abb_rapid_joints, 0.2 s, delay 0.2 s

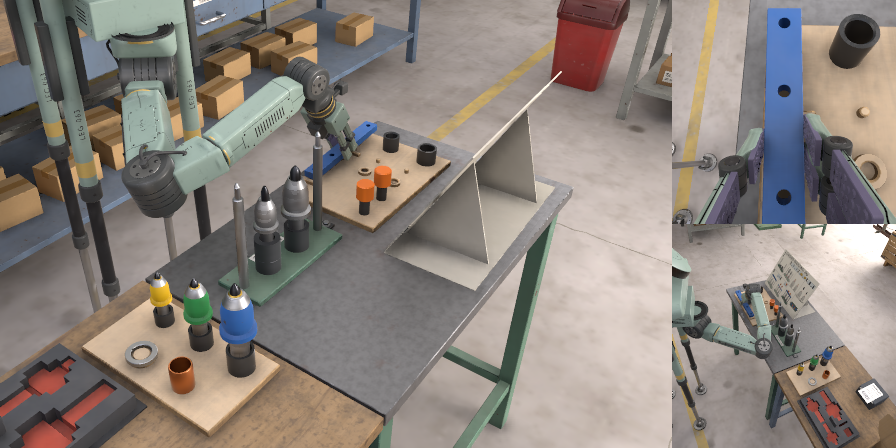R joints 29 80 -75 129 -83 77 -10, 498 320 848, -17 50 -85, 95 32 0, 31. Torso joints 582. Base. Camera 1595 -533 1633, -64 49 -59, 60 80 2
MoveAbsJ [29.4,79.9,-74.9,128.8,-83.2,77.0,-10.0], vmax, fine, tool0;
g_MoveTo 31.5;
Set_torso [581.5];
Set_base [0.0,0.0,0.0];

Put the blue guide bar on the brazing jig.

MoveAbsJ [33.3,81.7,-69.2,127.1,-76.2,80.9,-14.3], vmax, fine, tool0;
g_MoveTo 0.0;
